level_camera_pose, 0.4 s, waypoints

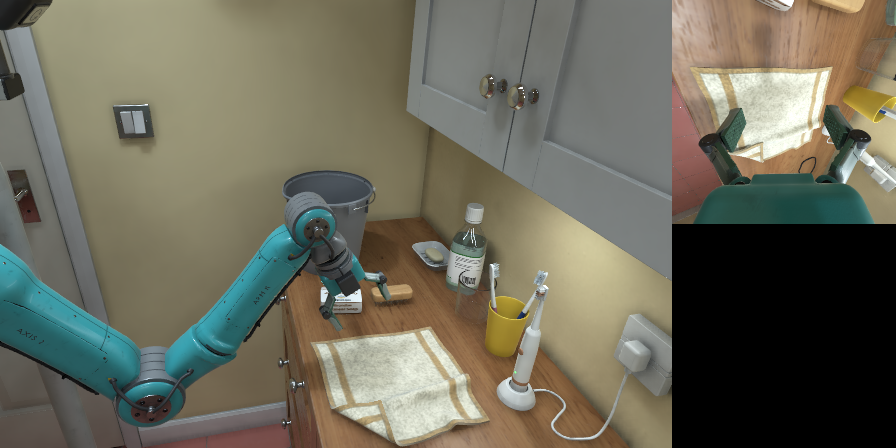R 60 537 688, 41 90 14, 84 -44 31, 96. Camera 1493, 1 45 89, 100 -2 0
R515634422541590514584456531096

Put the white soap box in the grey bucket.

R510634433541590514561461569096
